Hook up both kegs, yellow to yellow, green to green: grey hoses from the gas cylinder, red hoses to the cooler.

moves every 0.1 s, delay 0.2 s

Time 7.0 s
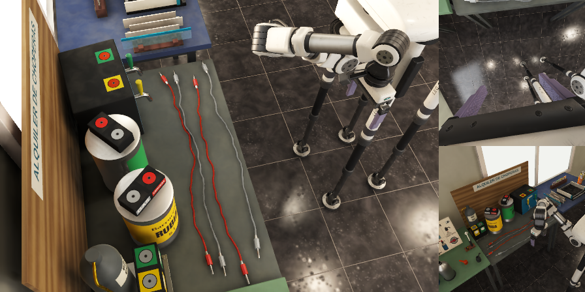C557 R600728426500600500464500593110e539713476

hold
R500498500
R500494500e500494500
R500488500e500488500
R500483500e500482500
R500478500e501479500
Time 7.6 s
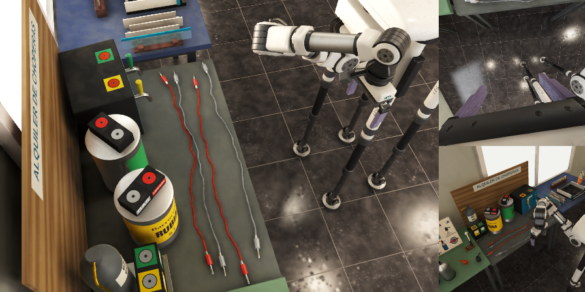C557 R600726426500600500464500593110e540712476

R500475500e502477500
R500477500e501479500
R500480500e500480500
R500480500e500480500
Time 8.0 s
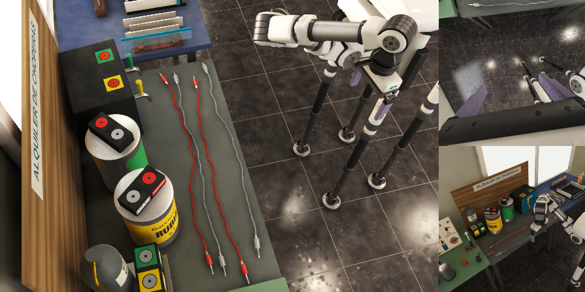C557 R599716426500600500464500593110e540703476

R500481500e500480500
R500480500e500480500
R500480500e500480499
R500479500e500479499
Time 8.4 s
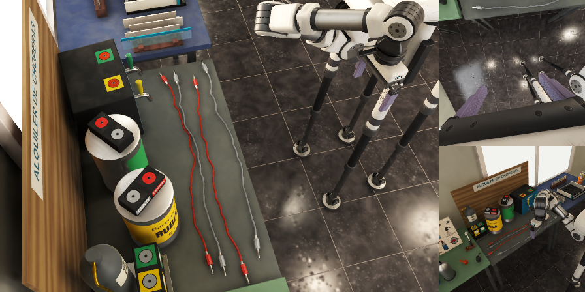C557 R599708426500600500464500593110e540694476

R500479500e500479500
R500480500e500479500
R500480500e500480500
R500480500e500480500
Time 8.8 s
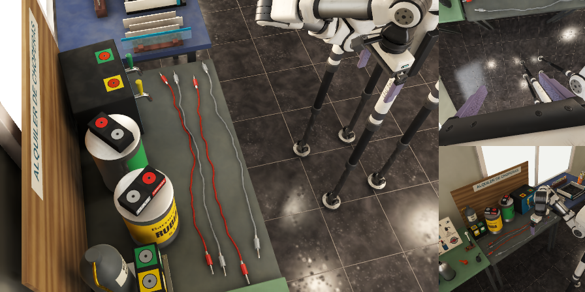C557 R599699426500600500464500593110e540685476

R500480500e500480500
R500481500e500480500
R500481500e500480500
R500483500e499481500
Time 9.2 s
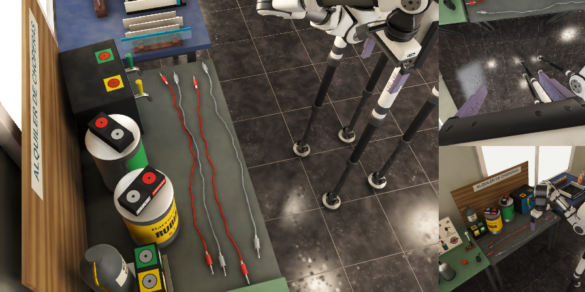C557 R599690426500600500464500593110e540676476

R500488500e498484500
R500494500
hold
hold
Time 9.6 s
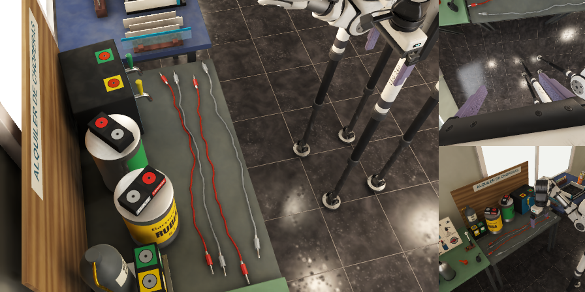C557 R600684426500600500464500593110e540669476

hold
hold
B501501500
R500500500 B506505498
B515512494
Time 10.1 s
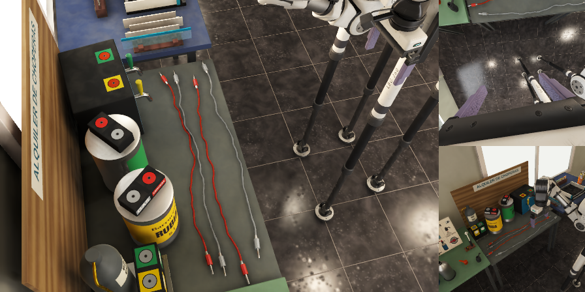C557 R600683426500600500464500593110e540668476

B524520491
B532527488
B539532486
B544535484
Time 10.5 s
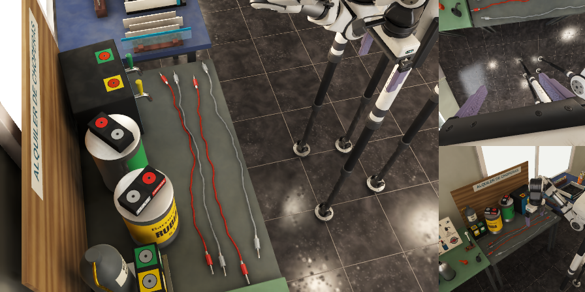C557 R593683419500600500466500594110e535668472

B547537483
B547538483
B546537483
B543535484
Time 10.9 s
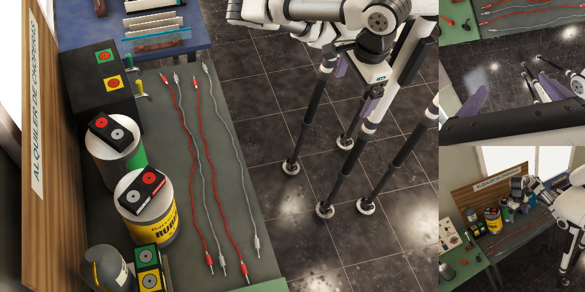C557 R575684401500600500470500595110e521668457

B538531486
B531525489
B523519492
B514512495
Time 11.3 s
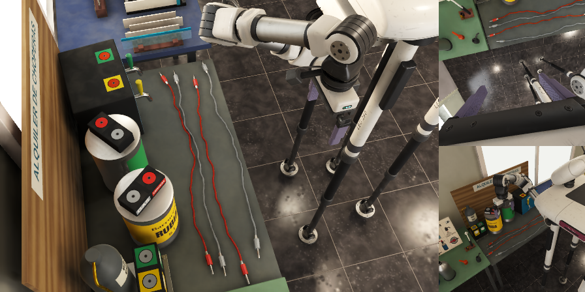C557 R557684385500600500475500597110e505668443

hold
hold
hold
hold
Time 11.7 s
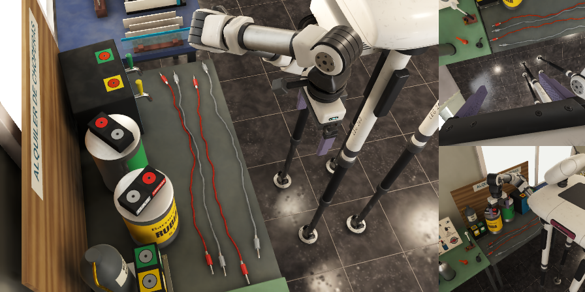C557 R552684380500600500476500597110e499668438

hold
hold
hold
R496510499500504498460
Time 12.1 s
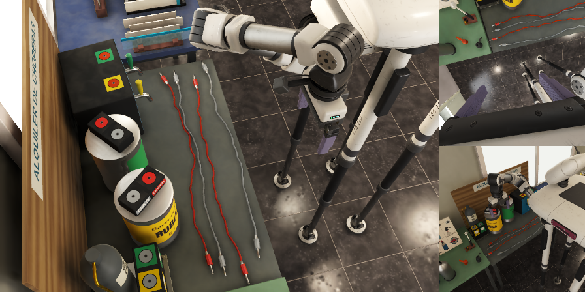C557 R553684381500600500476500597110e500668438

R490523497500509496460
R483534497500514494460
R480541497499517492500
R477547497497519491500
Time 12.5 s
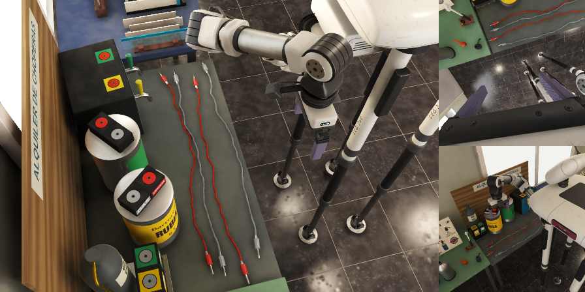C557 R550690380504600500485501599110e497671440

R476549497495521491460
R475550497494522492460
R476550498493522492465
R476550498493522492500
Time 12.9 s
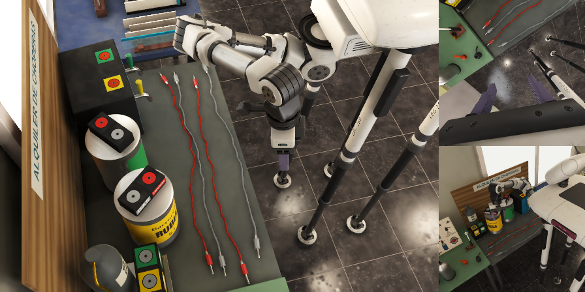C557 R540711379516598491515506599060e488685452

R476550498494522492500
R476550498494521492500
R477550499494521492500
R477550499494521492500
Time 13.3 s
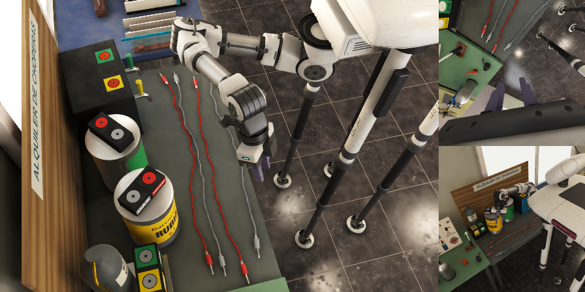C557 R530733378522594476547511587032e483703468

R476550498494521492500
R476551498494520492500
R477551498493520492500
R477550498493519492500
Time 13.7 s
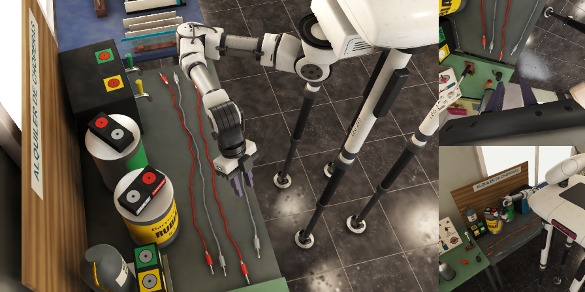C557 R520754377524588460573511567032e484721484

R476550497493519492500
R476551497492518492500e525548523
R477550497492517493500e528549520
R477550494492516494500e527544514
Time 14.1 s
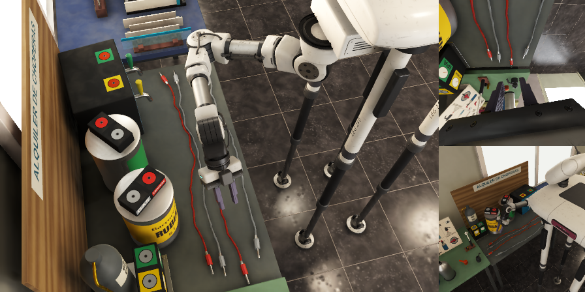C557 R510776376521580444590506543032e491740496

R479549491492515495500e525539507
R483543487494512496500e520533498
R487536484496509498500
R492527483497505499500
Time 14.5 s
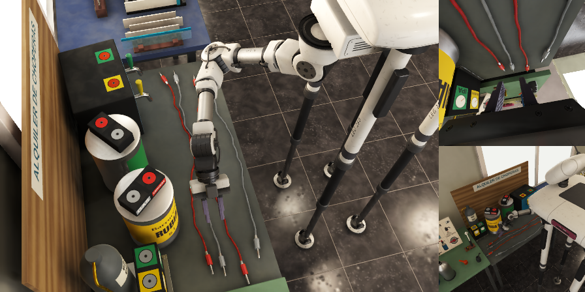C557 R501798372514571431598501520032e503759502

R495518485
R497509491500501500500
hold
hold
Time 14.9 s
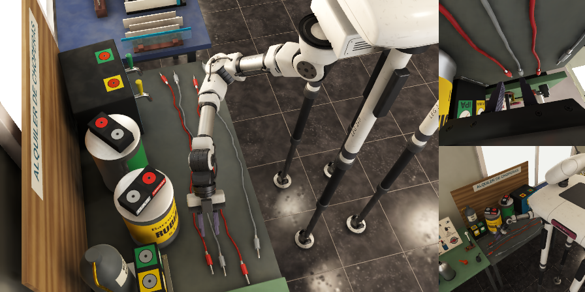C557 R497808366511568428599500514032e506768497

hold
hold
R500504487
R499508473
R499512467
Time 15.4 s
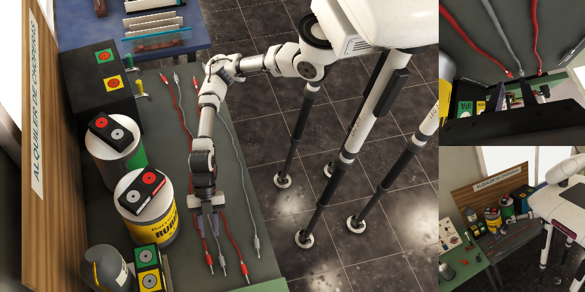C557 R497808365510568428599500514032e506768497

R499515468
R499518477
R500520487
R499518494
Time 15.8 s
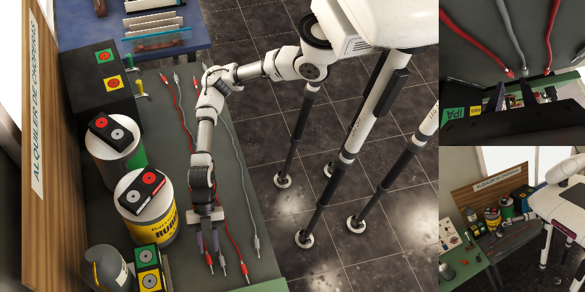C557 R497813353511569428599499514032e503771484

R500514498
R500508500
R500503500
hold
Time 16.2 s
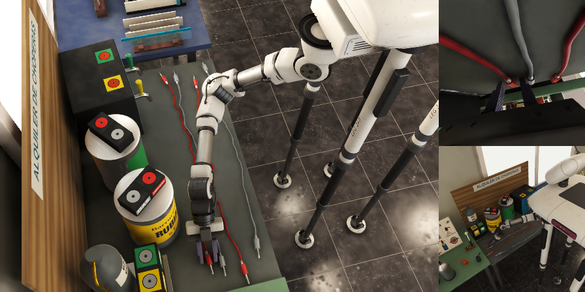C557 R497821349511569428599499514032e504773480

R500503500500500500500
hold
R500503500501500500468
hold
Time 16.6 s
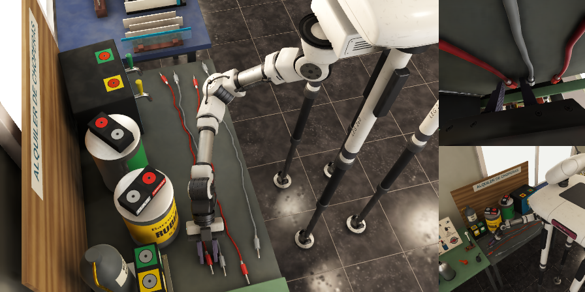C557 R497821349510568427599500514032e504774480

hold
hold
hold
R500503500500500500500
R501501500
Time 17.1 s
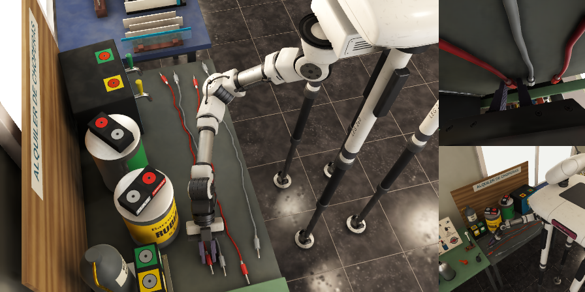C557 R497821349510568427599500514016e504773480

R502493500
R504483501501500500500
R505470503502500501500
R506462505504500501500
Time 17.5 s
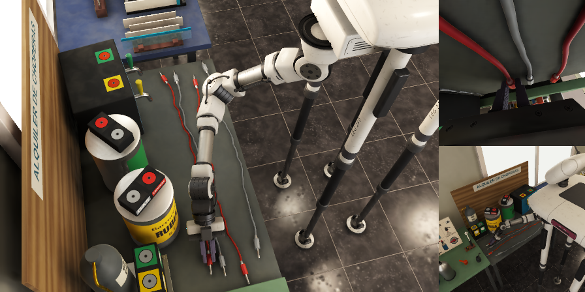C557 R497819349510568428599500514015e504773481

R506455508507499502500
R505450510510498503500
R502448513513498504500
R500448514516498505500
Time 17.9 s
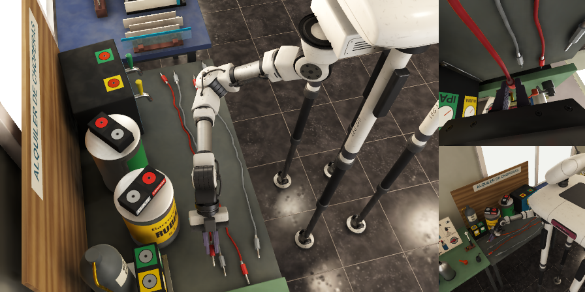C557 R500802352509574433599501515015e499766481

R495448516518497506500e474447481
R491448518519496506500e478444480
R485450519519494507500e483443481
R479452519518491508500e488444484
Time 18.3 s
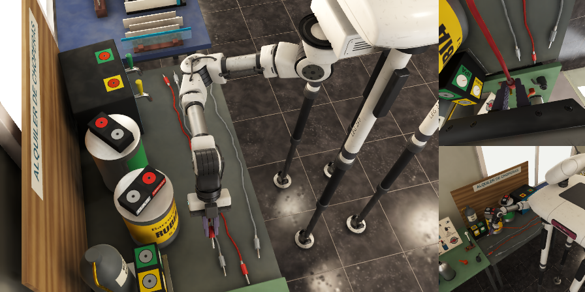C557 R498779359504588453598505519015e487746475

R472455518517488509500e493451485
R466458518515486509500e496456490
R462461518515486510500e499458492
R459463519517487511500e502455489
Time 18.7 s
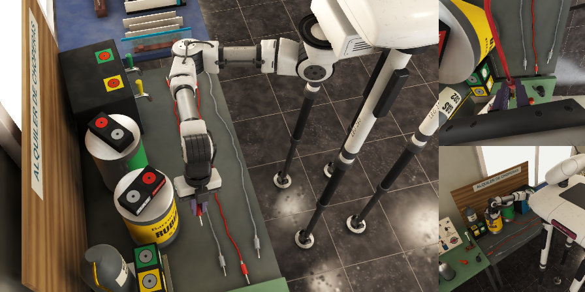C557 R488759367497597477593511535015e482723468

R461464519520490511500e506443485
R465465519523494512500e512435480
R470467517524499512500e515441473
R476473516524503512500e515459468
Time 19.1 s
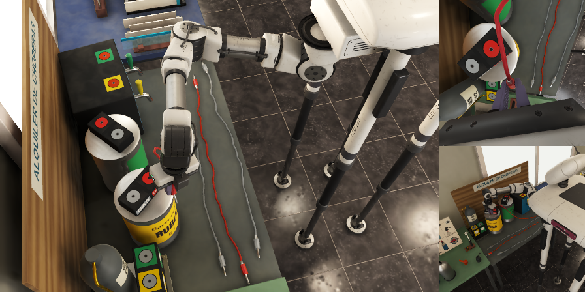C557 R472743376484599503583511554015e483702464

R479478515524505511500
R481483513524505510500
R484492511522504509500e510489469
R487502510518503507500e510490474
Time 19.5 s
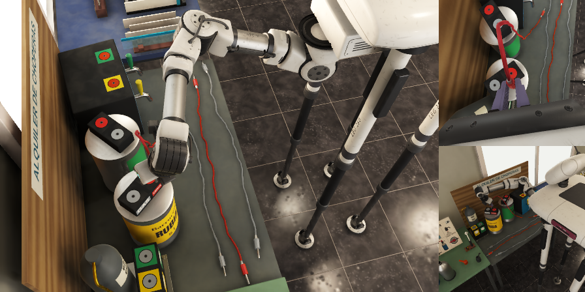C557 R461732383470587538584505554015e489683451

R491511507512502505500e506496483
R496515503506501502500
R499511501
R500505500
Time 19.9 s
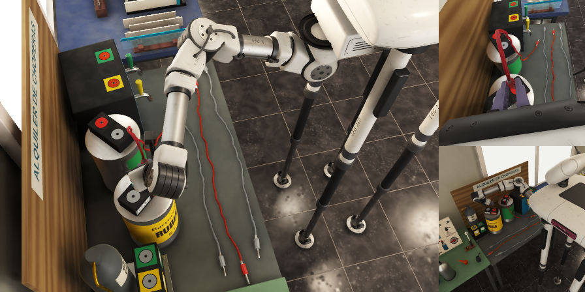C557 R456734386465573559586500551015e493679440

hold
hold
R500506501
R500512502
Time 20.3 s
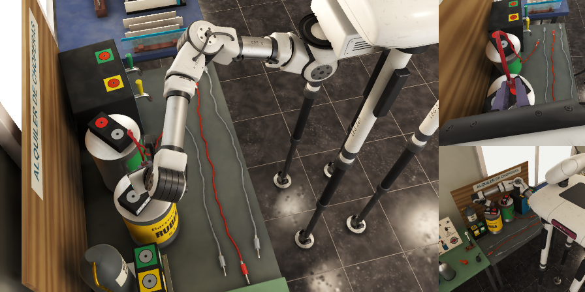C557 R456736386465573559586500551015e492681439

R500513502
R500510501
R500508501
R500507500
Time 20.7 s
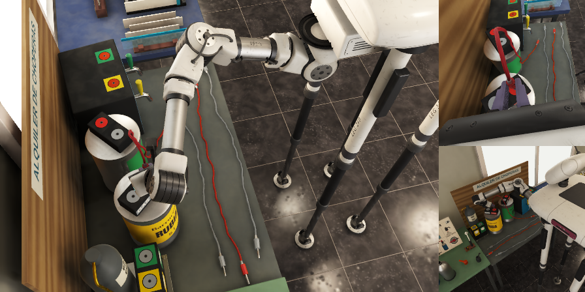C557 R456740387465573559586500551015e491682440

R500507500
R500507500
hold
R500501500
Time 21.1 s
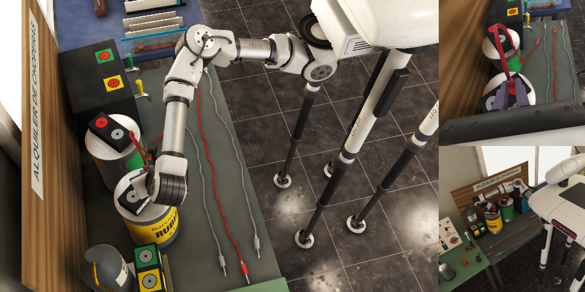C557 R456744387465573559586500551015e491684440

R500500500
hold
R500501500
R500506500
R500512500
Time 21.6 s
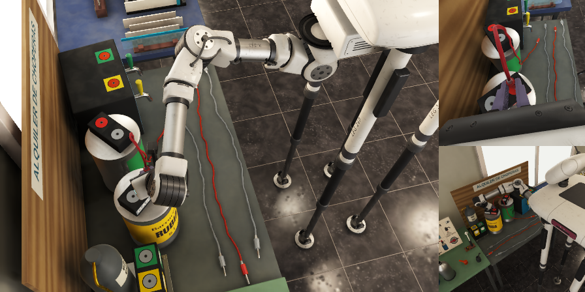C557 R456744387465573559586500551015e491684440

R500517500499500499500
R500519500498500498500
R500521500497500497500
R499521500
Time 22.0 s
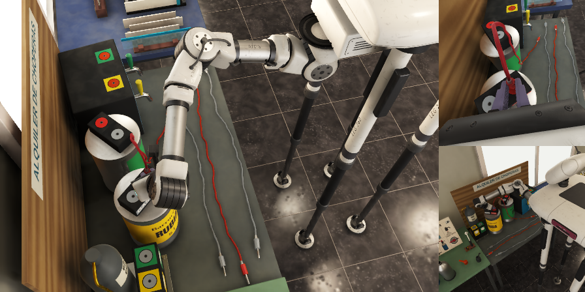C557 R457748387465573559586500551015e490686439

R500517500
hold
hold
hold
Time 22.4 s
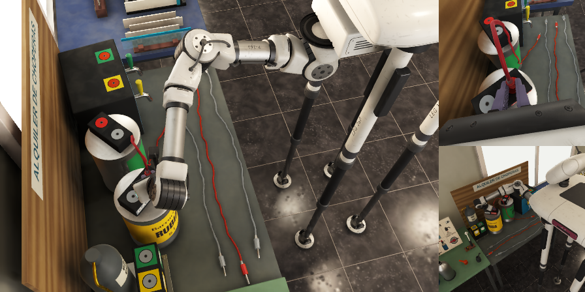C557 R457750387466574558586500551016e489688439

R499516501
R499517501
hold
R499516501
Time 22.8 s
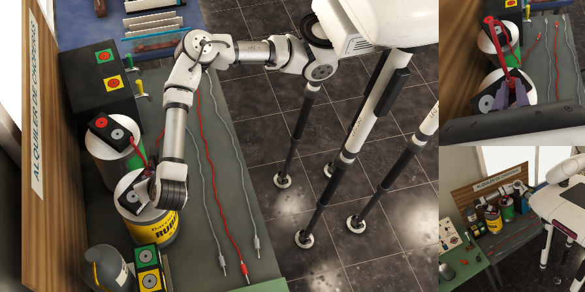C557 R457751387466574558586500551015e489688439

R499506501500500499500
R499495501501500500500
R499493501501500500500
hold
hold
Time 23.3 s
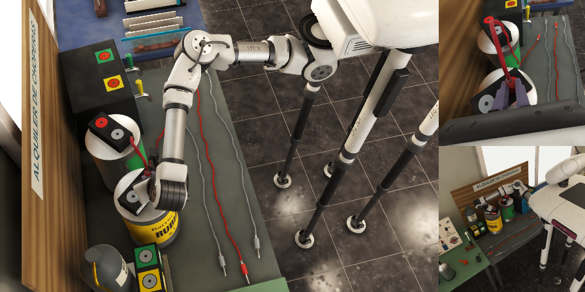C557 R457751387466574559586499551015e490687439

R500493500501500502515
hold
hold
R500494501501500501500
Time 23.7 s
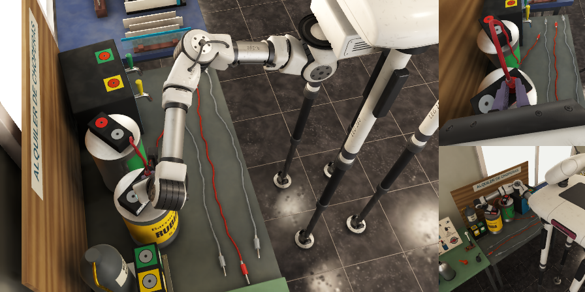C557 R457751387466574558586499551015e489687440

hold
hold
R503498496500501500504
R510493491499502500500
